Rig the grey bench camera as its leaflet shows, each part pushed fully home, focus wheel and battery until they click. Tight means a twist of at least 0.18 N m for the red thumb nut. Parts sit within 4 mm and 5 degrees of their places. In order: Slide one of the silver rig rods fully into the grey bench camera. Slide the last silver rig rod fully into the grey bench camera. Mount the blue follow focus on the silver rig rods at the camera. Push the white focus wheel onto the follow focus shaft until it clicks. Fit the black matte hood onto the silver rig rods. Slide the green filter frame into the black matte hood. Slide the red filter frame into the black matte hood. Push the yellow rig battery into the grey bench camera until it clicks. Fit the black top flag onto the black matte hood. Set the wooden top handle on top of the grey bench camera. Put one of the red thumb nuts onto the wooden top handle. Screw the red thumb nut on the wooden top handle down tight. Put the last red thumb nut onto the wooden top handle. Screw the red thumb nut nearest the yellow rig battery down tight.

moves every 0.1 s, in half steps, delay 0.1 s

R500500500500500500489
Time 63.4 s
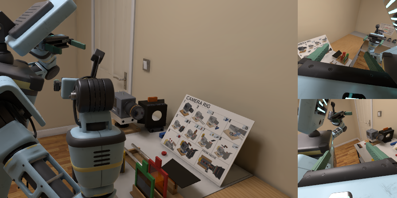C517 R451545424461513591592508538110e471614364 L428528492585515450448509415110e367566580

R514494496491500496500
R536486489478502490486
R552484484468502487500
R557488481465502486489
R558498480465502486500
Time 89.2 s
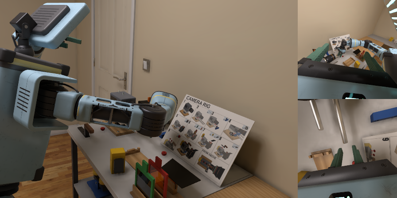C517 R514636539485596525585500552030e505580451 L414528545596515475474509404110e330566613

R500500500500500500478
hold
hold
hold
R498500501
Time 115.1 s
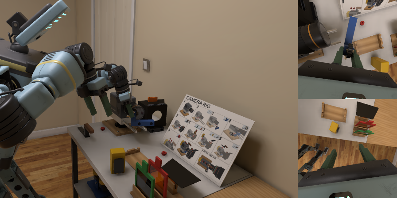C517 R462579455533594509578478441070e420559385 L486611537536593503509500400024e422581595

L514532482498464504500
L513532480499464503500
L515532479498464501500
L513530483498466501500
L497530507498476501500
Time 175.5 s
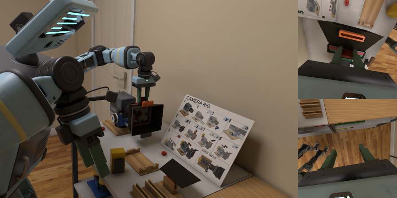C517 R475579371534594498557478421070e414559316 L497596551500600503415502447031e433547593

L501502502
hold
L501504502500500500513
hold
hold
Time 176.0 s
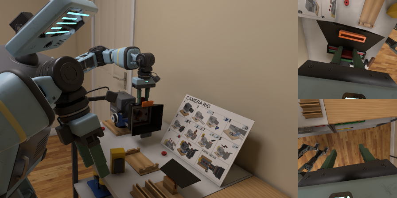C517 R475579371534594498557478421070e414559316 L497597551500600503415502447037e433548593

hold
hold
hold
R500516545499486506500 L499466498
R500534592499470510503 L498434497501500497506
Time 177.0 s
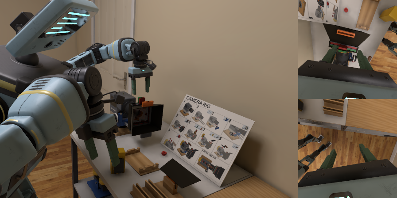C517 R475589398524597506580484442073e435559327 L493583546511599502415510448062e429545594

R500538606504466510500e574514567 L460486454495500470500
R501538608505464508500e569516573 L472488466496502479500
R500540606504464507503 L486494481498502489500e491510508
R500538606504466507500 L496500493498500497500
R500538606506466506500
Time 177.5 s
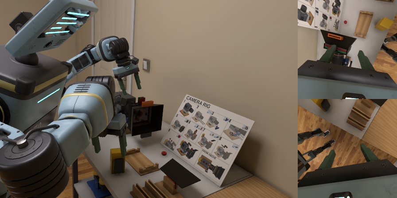C517 R475600427512598514596492472079e455563346 L484579536534594499420528448070e422548598

R500538606508464505500
R502538605508464505500
R502538605509466506500
R502538605510466505500 L500500500
R503538604511466503500
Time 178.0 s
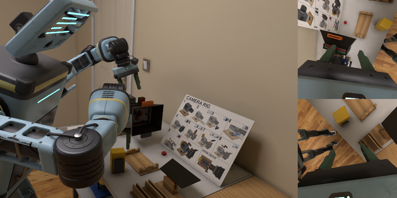C517 R475611457500598521600499504079e468571369 L484579536534594498420528447070e422549598

R505536598511468503500
R504526571508478502500
R503514536504488500500
R502504511
hold
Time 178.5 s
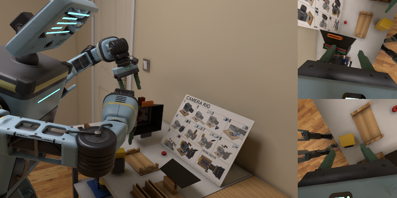C517 R476619478492596527596500528079e471577387 L484579536534594498420528447070e422548598

R502500499
hold
hold
hold
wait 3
R498522508501500502500
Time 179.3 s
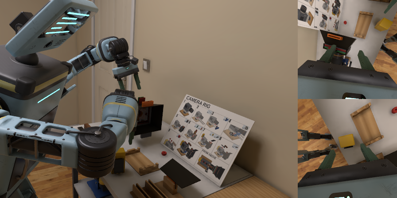C517 R476619478492596528596500528079e471577387 L484579536534594498420528447070e422549598

R495544515
R493554516
R494554518
R493554516
R495550515
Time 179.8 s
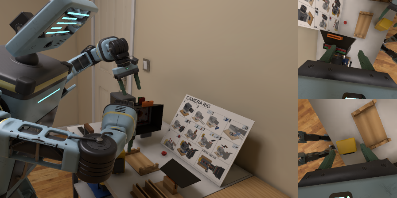C517 R475631482491596528596500528079e470583390 L484579536534594498420528447070e422549598

R497534511
R499520506
hold
hold
R500500500500500500460
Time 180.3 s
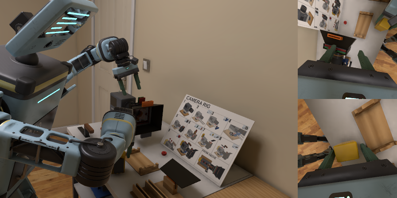C517 R475638484491596528596500528079e469588392 L484579536534594498420528447070e422549598

R500500500500500500460
R500500500500500500460
R500500500500500500460
R500500500500500500490
R500500500500500500490
R500500500500500500490
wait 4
R508460497
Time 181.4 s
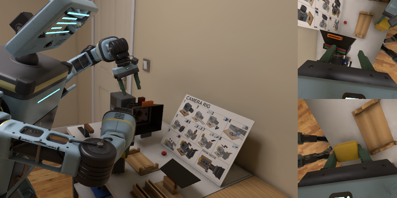C517 R475638484491596528596500528058e469588392 L484579536534594498420528447070e422549598

R521422492500502500500
R541408482500508500500
R557414474500512500500
R566414470500512500500
R568414469499512498500
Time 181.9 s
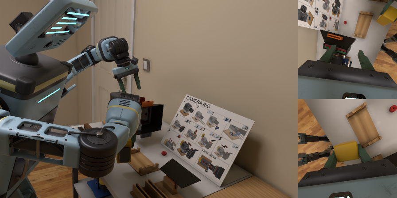C517 R483620480493596528597501523058e471578390 L484579536534594498420528447070e422549598

R566416470499512498500
R566416470500512500500
R566416470500512500500
R566416470499512498500
R566416470499512498500
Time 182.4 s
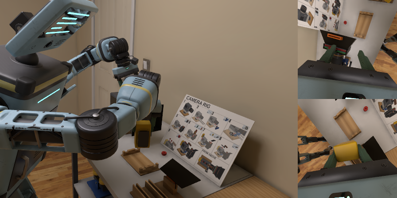C517 R501597472496596528599501512058e471565389 L484579536534594498420528447070e422549598

R566416470501512497500
R566416470502512499500
R565418472500512500500
R560426475499510498500
R553432479501510497500 L498500501
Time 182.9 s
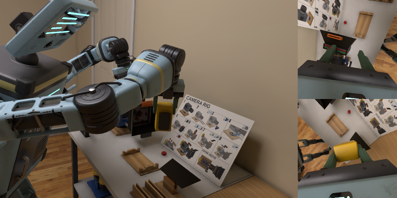C517 R519575464499596529600501501058e470550396 L484579535534594498420528447070e422548598

R545444481501510497500
R529462486499506498500
R515480493
R506492499
hold
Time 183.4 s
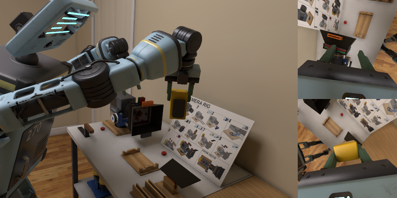C517 R529562459502596529600500495058e466540408 L484579536534594498420528447070e422549598

hold
hold
B500501501
B499503502
R500498500 B498506505
B497509509
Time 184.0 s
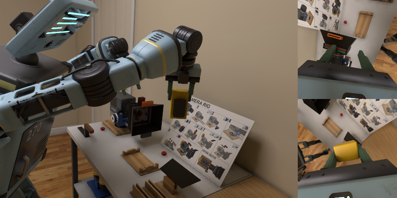C517 R529562460502596529600500495058e466540410 L484579536534594498420528447070e422549598

B495513512
B494516515
B493519518
B493522520
B492525523
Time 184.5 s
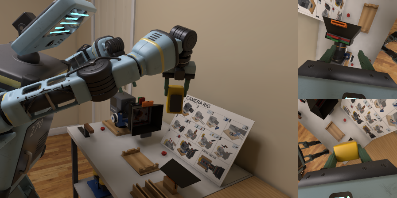C517 R526562475500596529600500500058e466540422 L477579549534594500423528443070e412549608

B490527525
B489529527
B489531530
B488533532
B487535533
